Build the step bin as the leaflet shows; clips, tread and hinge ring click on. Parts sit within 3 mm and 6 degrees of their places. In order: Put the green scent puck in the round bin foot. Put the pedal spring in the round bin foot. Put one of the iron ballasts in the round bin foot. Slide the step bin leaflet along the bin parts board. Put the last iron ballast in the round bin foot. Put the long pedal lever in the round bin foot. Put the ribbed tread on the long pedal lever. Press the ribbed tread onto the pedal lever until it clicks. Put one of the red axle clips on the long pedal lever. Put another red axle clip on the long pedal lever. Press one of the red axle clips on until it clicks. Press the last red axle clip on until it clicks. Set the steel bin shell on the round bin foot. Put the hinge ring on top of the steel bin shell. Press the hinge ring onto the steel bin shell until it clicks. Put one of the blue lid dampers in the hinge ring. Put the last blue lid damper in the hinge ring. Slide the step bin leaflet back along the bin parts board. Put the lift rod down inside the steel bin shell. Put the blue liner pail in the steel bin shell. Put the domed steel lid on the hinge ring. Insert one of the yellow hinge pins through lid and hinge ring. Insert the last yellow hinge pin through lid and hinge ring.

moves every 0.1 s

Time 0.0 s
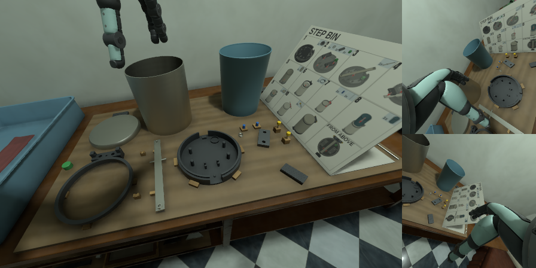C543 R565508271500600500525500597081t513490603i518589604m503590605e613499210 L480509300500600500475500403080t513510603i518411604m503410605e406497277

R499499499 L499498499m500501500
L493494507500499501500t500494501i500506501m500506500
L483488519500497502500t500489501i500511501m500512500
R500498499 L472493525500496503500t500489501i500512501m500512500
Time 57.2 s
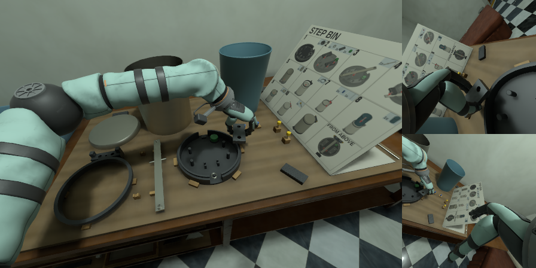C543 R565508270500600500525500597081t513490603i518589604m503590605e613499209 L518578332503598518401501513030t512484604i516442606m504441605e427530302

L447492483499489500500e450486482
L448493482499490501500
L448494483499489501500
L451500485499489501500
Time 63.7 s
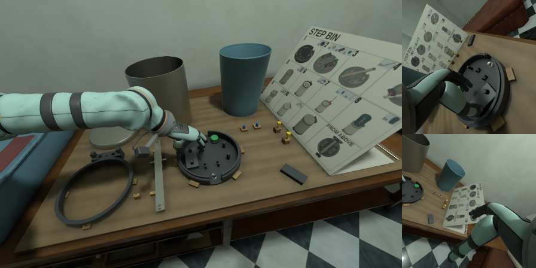C543 R565508271500600500525500597081t513490603i518589604m503590605e613499209 L484584322497599514402499482041t513488604i518433606m504434605e395527287

R504504501501507505500t500510501i500490501m500490500 L496478497499495499500e497490494
R507512503501511508500t500511501i500488501m500488500e508513503 L488467493498491499500e490487486
R509524504502513509500t500513500i500488500m500488500 L473465487497487499500
R511533505503514510500t500511500i500489500m500488500 L462467482496485498500
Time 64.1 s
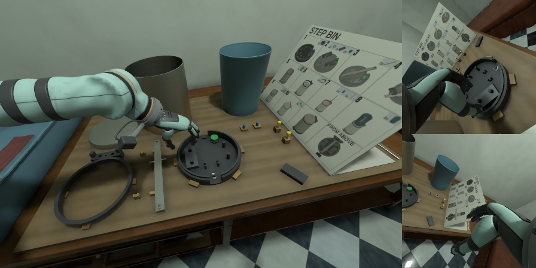C543 R568514272490599503539502592064t513501605i518576606m503578605e616504209 L478572319497599511405500469041t513488604i518433606m504434605e389521279

R511537505502514510500t500511500i500489500m500488500 L458467480496485498500
R511539506502514510500t500511500i500490500m500488500 L458468480497485498500
R512540506502515510500t500512499i500495499m500498499 L458468480497485499500
R514539507502515510500t500499500i500499500m500499500 L459468481496485499500
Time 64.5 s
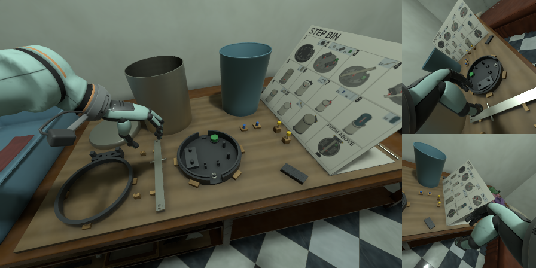C543 R572530275477597509556506583041t513512605i518565606m503565605e621513204 L462560312498600507414502450041t513488604i518433606m504434605e376521261

R515536508502514510500t500502500i500498500m500498500 L461470481496485499500
R517533509502514510500t501514497i500488498m500493499 L465473483496487499500
R519529511503515510500t500501500i500499500m500499500 L472478487497490499500
R521524514503515510500t500499500i500501500m500499500 L482485492498493500500
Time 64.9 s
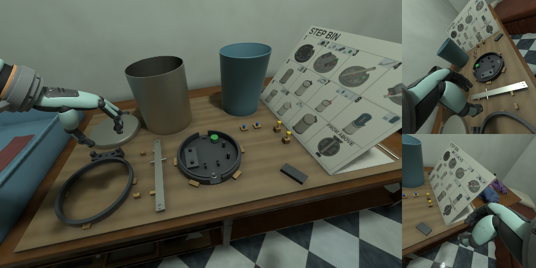C543 R580547281464591520573514567025t513522603i518558604m503562605e624519198 L445547304500600501427501432041t513488604i518433606m504434605e370525247

R524520516502515510500 L491493496499496500500
R528514518502515510500
R531506520502514510500
R532499521503514510500
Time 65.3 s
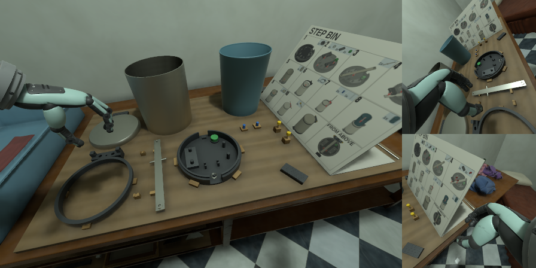C543 R592554290455584531583526549034t513516604i518562605m503563605e624522197 L442545303500600500429501429041t513488604i518433606m504434605e369526245

R532495521503515509500
R528489519502515509500
R520481515502515510500
R510480511503514510500
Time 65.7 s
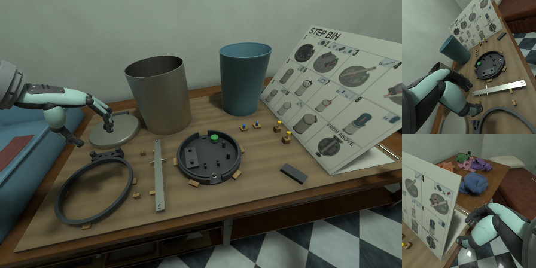C543 R604550299451575544587538531034t513516604i518562605m503563605e624522200 L442545303500600500429500429041t513488604i518433606m504434605e369526245

R499489509503513509500
R492499510502512507500e498495512
R490508510501510506500e498496513
R492510507501506504500e500502510
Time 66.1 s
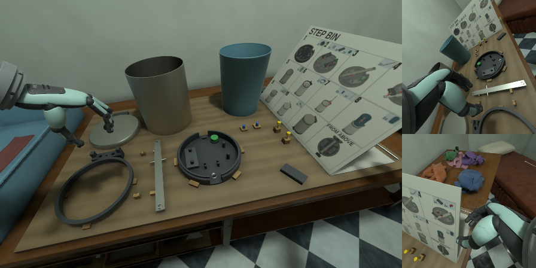C543 R602548303452569555587547518034t513516604i518562605m503563605e624520205 L442545303500600500429500429041t513488604i518433606m504434605e369526246

R496506503e500502506
R499500500
hold
hold
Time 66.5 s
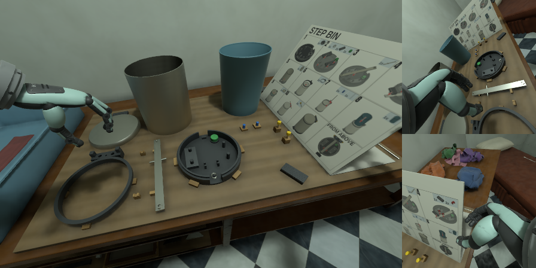C543 R601550305452567557586549515034t513516604i518562605m503563605e624521206 L442545303500600500429500429041t513488604i518433606m504434605e369526245

hold
hold
R500498498
R500497498
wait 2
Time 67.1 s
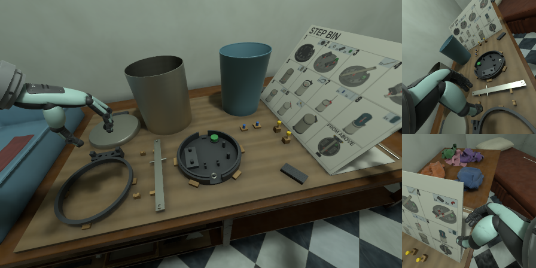C543 R601550305452567557586549515034t513516604i518562605m503563605e624521206 L442545303500600500429500429041t513488604i518433606m504434605e369526245

hold
R497503502
R494507504
R494508505
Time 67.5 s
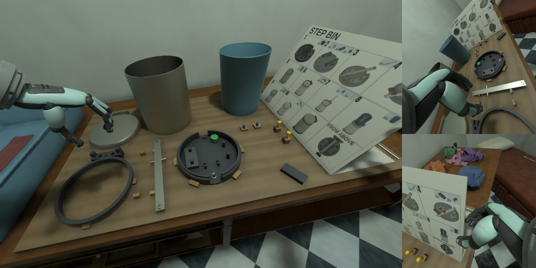C543 R600552306452567557586549515034t513516604i518562605m503563605e624521207 L442545303500600500429500429041t513488604i518433606m504434605e369526245

R494508505
R494507505501501501500
R495506504
R497503502500500500500
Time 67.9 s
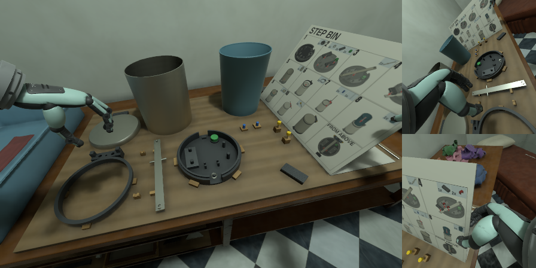C543 R597556308452566557586550514034t513516604i518562605m503563605e624521210 L442545303500600500429500429041t513488604i518433606m504434605e369526245

R499500499
hold
hold
Rt500502500i500498500m500498500
Rt500504500i500496500m500496500
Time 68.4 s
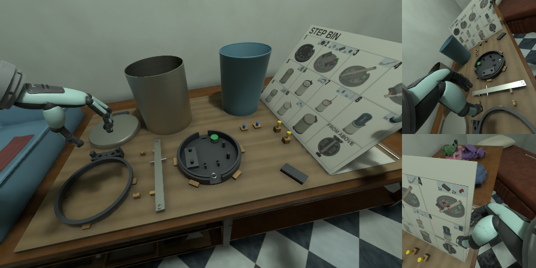C543 R597556308452567557586549514032t513517604i518562605m503562605e624521210 L442545303500600500429500429041t513488604i518433606m504434605e369526245

Rt500504500i500496500m500496500
Rt500504500i500496500m500496500
Rt500504500i500496500m500496500
Ri500496500m500496500
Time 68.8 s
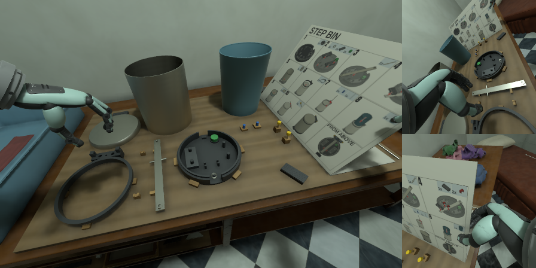C543 R597556308452567557586549514023t513522604i518557605m504557605e624521210 L442545303500600500429500429041t513488604i518433606m504434605e369526245

Rt500503500i500496500m500496500
Rt500504500i500496500m500496500
Ri500496500m500496500
Rt500504500i500496500m500495500
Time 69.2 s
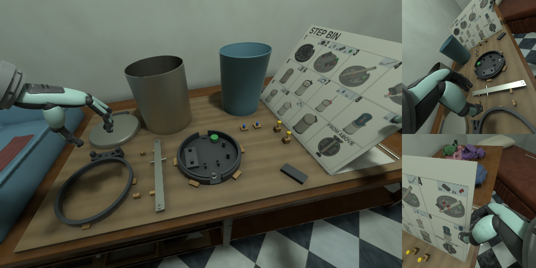C543 R597556308452567557586549514014t513525604i518552605m504552605e624521210 L442545303500600500429500429041t513488604i518433606m504434605e369526245

Rt500504500i500495500m500495500
Rt500504500i500495500m500495500
Rt500504500i500495500m500495500
Rt500504500i500495500m500495500
